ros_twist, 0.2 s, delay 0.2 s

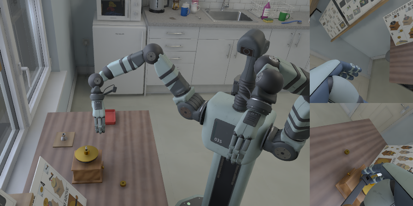R 322 -540 207, -11 -11 -99, 68 72 -16, 81, tips 12 -19 98, 19 91 103, 3 98 101, -11 89 103. L 450 109 506, 0 0 -100, -100 0 0, 81, tips 13 10 103, 18 -89 104, 3 -89 105, -11 -90 102. Base. Camera 1088 230 1023, -71 -45 -54, -57 82 7

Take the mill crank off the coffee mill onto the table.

right_twist: {linear: {x: -0.123, y: 0.000, z: -0.185}, angular: {x: 0.00, y: 0.00, z: 0.00}}
right_gripper: {position: 0.081}
right_thumb: {thumb_x: 0.000, thumb_y: 0.000, thumb_z: 0.000}
right_index: {index_x: 0.000, index_y: 0.000, index_z: 0.000}
right_middle: {middle_x: 0.000, middle_y: 0.000, middle_z: 0.000}
right_ring: {ring_x: 0.000, ring_y: 0.000, ring_z: 0.000}
left_twist: {linear: {x: 0.000, y: 0.000, z: 0.000}, angular: {x: 0.00, y: 0.00, z: 0.00}}
left_gripper: {position: 0.081}
left_thumb: {thumb_x: 0.000, thumb_y: 0.000, thumb_z: 0.000}
left_index: {index_x: 0.000, index_y: 0.000, index_z: 0.000}
left_middle: {middle_x: 0.000, middle_y: 0.000, middle_z: 0.000}
left_ring: {ring_x: 0.000, ring_y: 0.000, ring_z: 0.000}
cmd_vel: {linear: {x: 0.000, y: 0.000}, angular: {z: 0.00}}
